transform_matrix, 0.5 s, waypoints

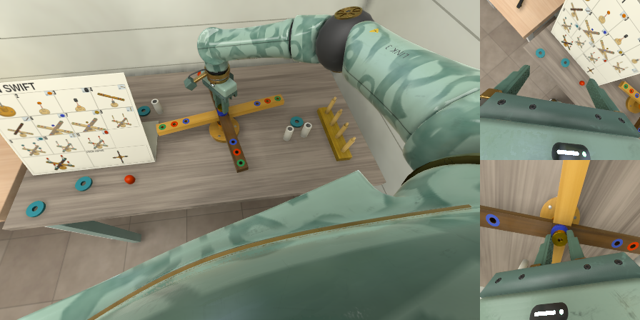R 555 -151 135, 0 0 -100, 94 33 0, 27. L 419 383 333, 47 18 -86, 35 -94 -1, 110. Base. Camera 100 -25 637, 43 -18 -89, -39 -92 0
right matrix: -0.334 0.943 0.001 0.555 0.943 0.334 -0.003 -0.151 -0.003 0.000 -1.000 0.135; gripper: 0.027
left matrix: 0.811 0.350 0.469 0.419 0.300 -0.937 0.181 0.383 0.503 -0.007 -0.864 0.333; gripper: 0.110
base: 0.000 0.000 0.000

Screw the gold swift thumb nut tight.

right matrix: 0.040 0.999 0.004 0.555 0.999 -0.040 0.005 -0.151 0.005 0.004 -1.000 0.135; gripper: 0.000
left matrix: 0.810 0.350 0.470 0.419 0.300 -0.937 0.181 0.384 0.503 -0.006 -0.864 0.333
